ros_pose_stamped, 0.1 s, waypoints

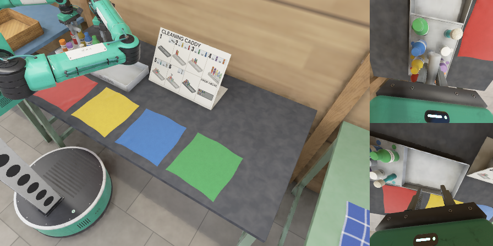R 629 -95 219, 0 0 -100, 41 -91 0, 48. L 622 177 183, 0 1 -100, -100 1 0, 21. Base. Camera -158 -1048 1008, 52 32 -79, 52 -85 0
right_pose: {position: {x: 0.6294, y: -0.0950, z: 0.2193}, orientation: {x: 0.977, y: 0.212, z: 0.000, w: 0.002}}
right_gripper: {position: 0.0479}
left_pose: {position: {x: 0.6220, y: 0.1769, z: 0.1826}, orientation: {x: -0.702, y: 0.712, z: 0.001, w: 0.004}}
left_gripper: {position: 0.0206}
base: {forward: 0.0000, left: 0.0000, turn_left: 0.000}

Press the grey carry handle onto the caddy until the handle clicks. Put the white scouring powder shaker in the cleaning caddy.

right_pose: {position: {x: 0.6288, y: -0.0957, z: 0.2188}, orientation: {x: 0.977, y: 0.212, z: 0.000, w: 0.002}}
right_gripper: {position: 0.0473}
left_pose: {position: {x: 0.6210, y: 0.1771, z: 0.1845}, orientation: {x: -0.701, y: 0.713, z: 0.002, w: -0.001}}
left_gripper: {position: 0.0000}
base: {forward: 0.0000, left: 0.0005, turn_left: 0.000}
